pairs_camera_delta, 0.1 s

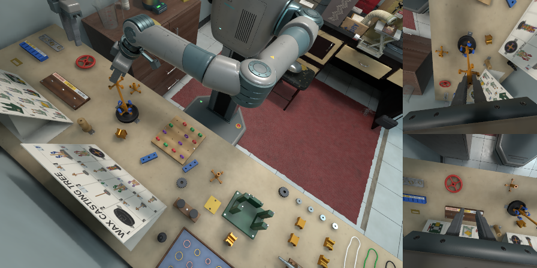R -541 -402 839, -22 57 79, 81 56 -18, 35. L -323 -213 736, -60 28 75, -19 86 -47, 15. Base. Camera 1696, 12 -46 -88

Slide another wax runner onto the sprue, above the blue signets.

R: position x=+0 y=+0 z=+0 | L: position x=-1 y=+2 z=+5 grip=-15 | base forward=+0 left=+0 turn_left=+0.0
